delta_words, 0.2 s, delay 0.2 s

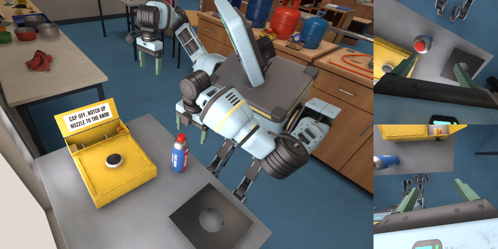R -127 438 868, 0 100 -4, -75 3 66, 92. L 56 524 556, 3 100 8, 78 2 -62, 96. Base. Camera 792, 5 66 75, 100 -8 0

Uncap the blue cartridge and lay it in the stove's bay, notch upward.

R left 11 down 5 near 34 tipnear 7 ccw 9 L left 20 down 22 away 40 tipaway 11 ccw 17 tipright 6 B500500500
